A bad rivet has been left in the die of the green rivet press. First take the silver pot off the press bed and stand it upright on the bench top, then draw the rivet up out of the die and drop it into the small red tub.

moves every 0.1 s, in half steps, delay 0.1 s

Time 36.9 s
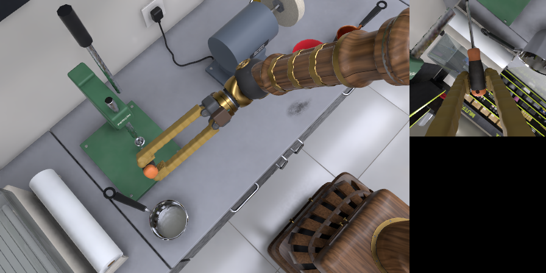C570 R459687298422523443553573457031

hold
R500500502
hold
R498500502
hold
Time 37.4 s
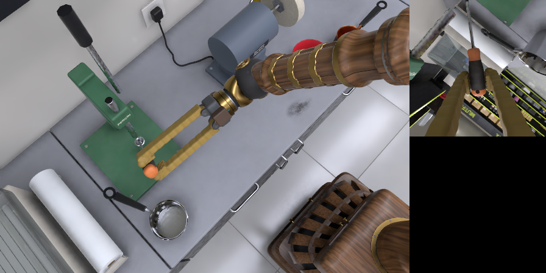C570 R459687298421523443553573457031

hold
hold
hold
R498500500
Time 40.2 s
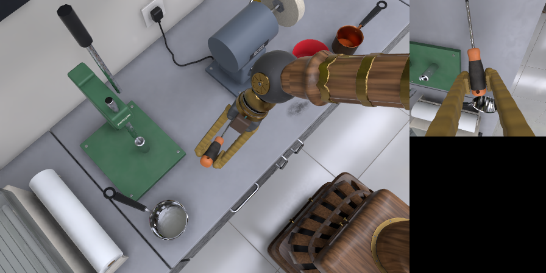C570 R497704310462591484580524445031

R530554542511512466500
R531560544511514466500
R528562542511514466500
R523562535510510472500
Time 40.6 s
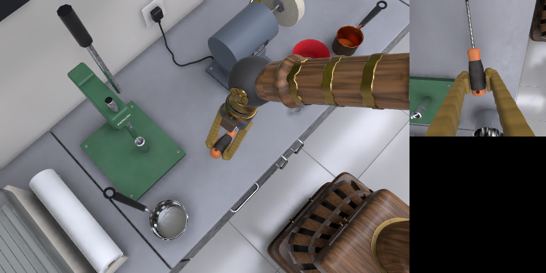C570 R503715319483598494578510439031

R518560526507506479500
R512556514504504487500
R507550509503502492500
R505544503
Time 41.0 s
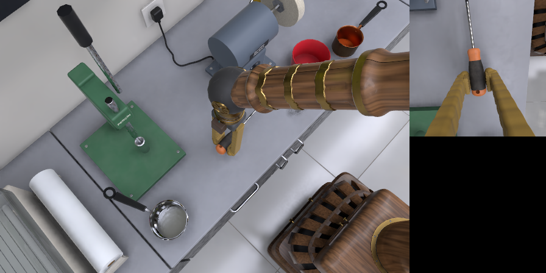C570 R507728325498600499576501434031

R502538502502502498500
R500522500
R500506500500500500500
hold
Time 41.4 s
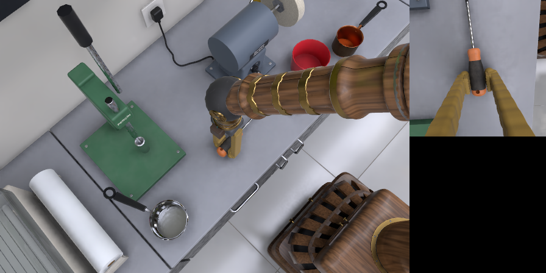C570 R507736326500600500575500434031

hold
R500500500500500500521
hold
hold
hold
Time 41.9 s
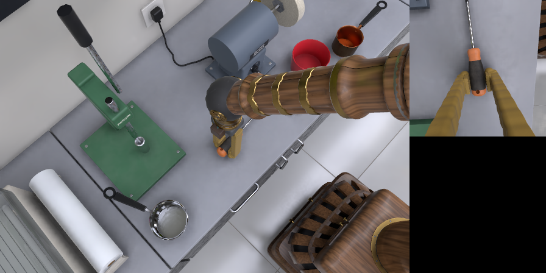C570 R507736326500600500575500434031

hold
hold
hold
hold
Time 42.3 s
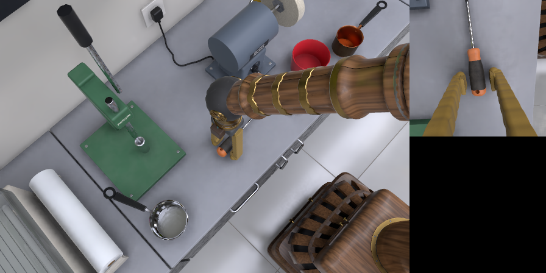C570 R507736326500600500575500434052

hold
hold
R500474500
R500448500502498500500
R492428497506492501500
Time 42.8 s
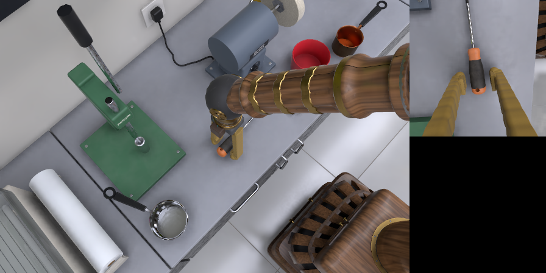C570 R507732326500600500575500434052

R483424496512484500470
R475440495520478499500
R471462494522474501500
R469480494522474501500
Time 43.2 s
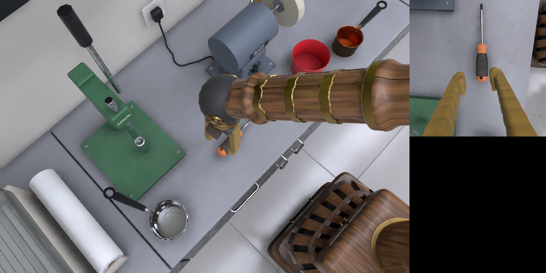C570 R503719325499599512583507445052

R469486494523474503500
R469488494525472503500
R469488494525472503500
R467488495525472503500
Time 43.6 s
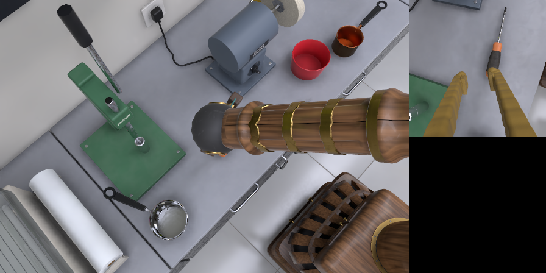C570 R496716324494596528592516465041

R467490493525472503500
R469492492522472501500
R469490494522472501500
R467490495525472503500
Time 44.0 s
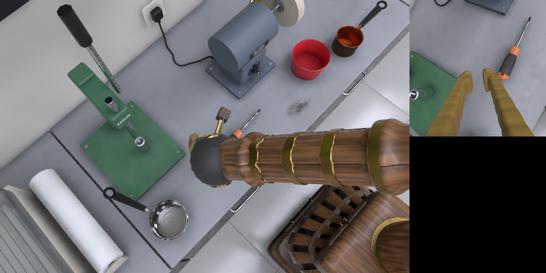C570 R489714322486589543597520489022

R467490495525472503500
R465490495523472503500
R463490495523472503500
R463492495525472503500
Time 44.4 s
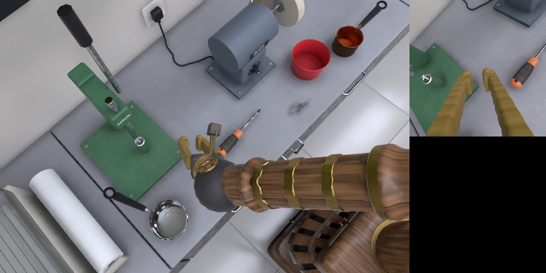C570 R482711321475580554597522513022

R459492498525472503500
R457494498523472503500
R456494500523472503500
R450496503525472503500
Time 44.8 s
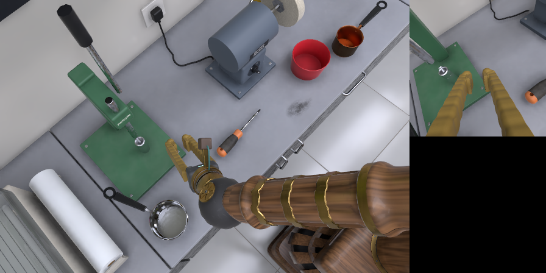C570 R473710321462570561591518536022

R444500504525472503500
R438502507525472503500
R435500509525472503500
R433502510523470503500
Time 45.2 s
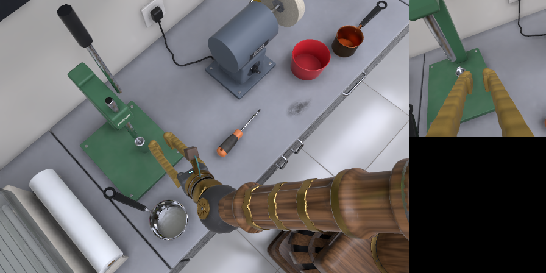C570 R460710322449558563582510557022

R437502509523472503500
R449504507519478503500
R462500505514484502500
R480500505508490503500
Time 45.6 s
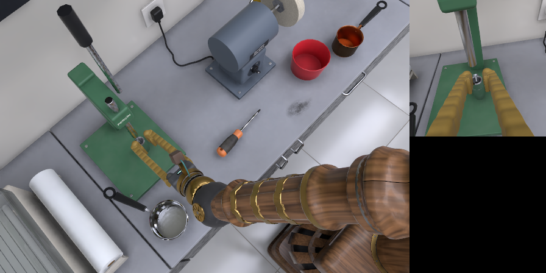C570 R447711324437549561570501571022

hold
R500498500
R500498500500500500500
hold
hold
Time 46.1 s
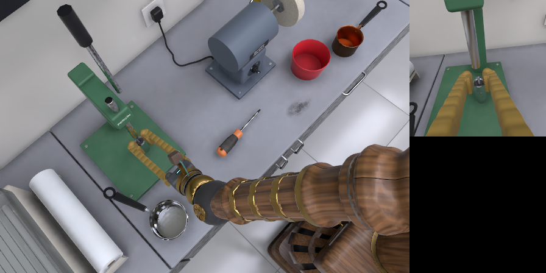C570 R446711324435547560568500573022

R492500511
R481502521
R481504521
R486506514
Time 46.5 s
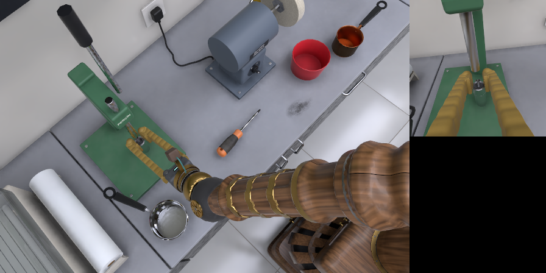C570 R444711326435547560568500573022

R491504507
hold
hold
hold
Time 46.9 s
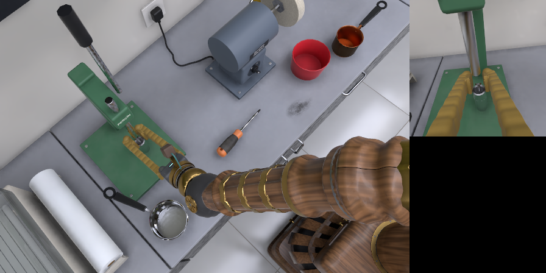C570 R442712328435547560568500573022

R500498500500500500488
hold
hold
hold
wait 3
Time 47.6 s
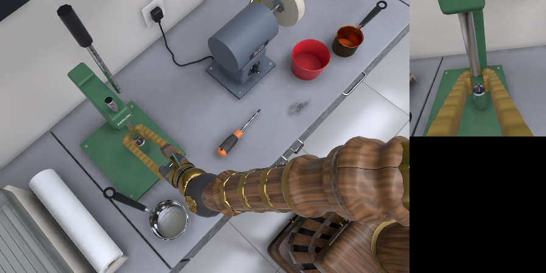C570 R442712328435547560568500573018

hold
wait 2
R502496500
R502490500
R504488497
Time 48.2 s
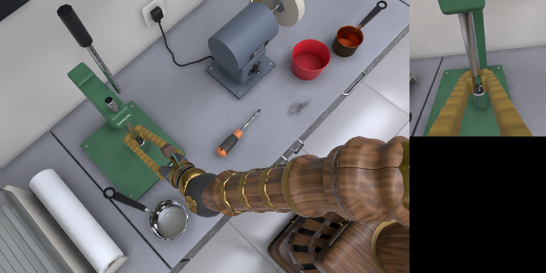C570 R442712328435547560568500573012

R509490493
R512492488
R516492486
R523492479
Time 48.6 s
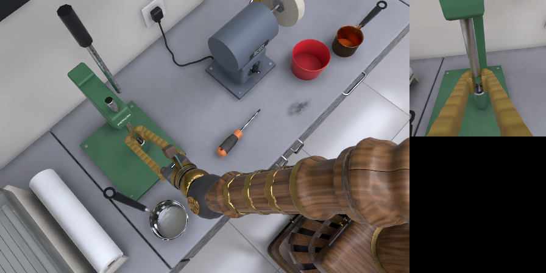C570 R443710327435547560568500573012

R532492469
R537488464
R539486464
R525490478
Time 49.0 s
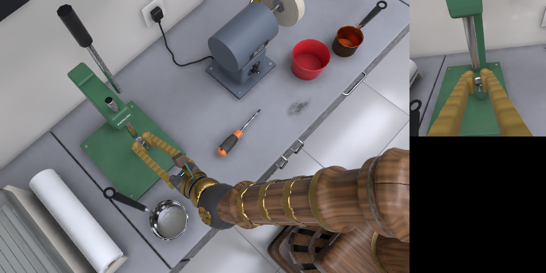C570 R450708321435547560568500573012

hold
R500502500
hold
R504500499
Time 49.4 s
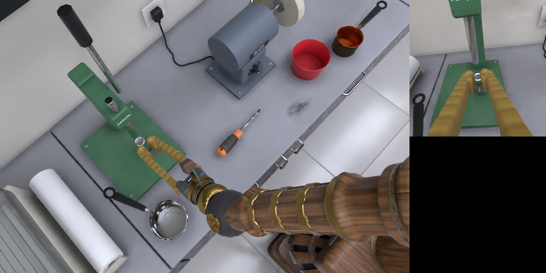C570 R453707318435547560568500573012

R522498499493504497500
R542494498487508494500
R564490497480512489500
R578492495476514485500
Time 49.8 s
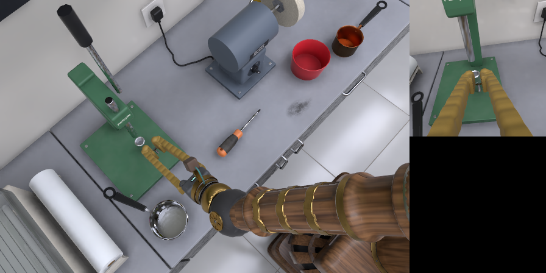C570 R458706318438551560570502571012

R580492495476514485500
R575492500476514487500
R571494504476516487500
R570496508476516485500
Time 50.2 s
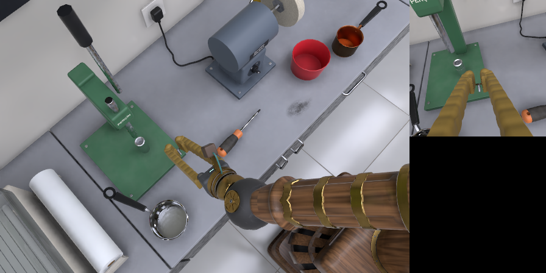C570 R474704317449566555577507563012

R570496512478514485500
R569496518478514485500
R570498524476516485500
R571500530476516485500
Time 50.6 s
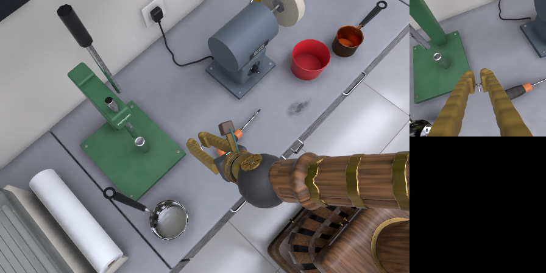C570 R488703319459577549583509555012

R574502538475516483500
R577502544473518484500
R579500545473518484500
R581500547473518482500
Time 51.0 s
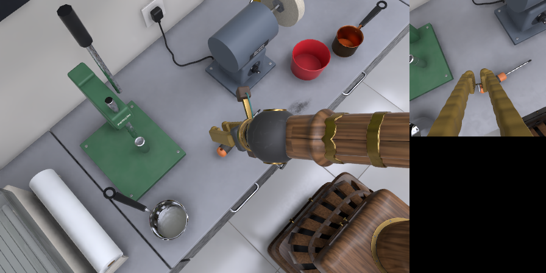C570 R506704328474590535590510542012

R582500551473518482500
R585502555473518482500
R585502559475516483500
R586504565480514485500
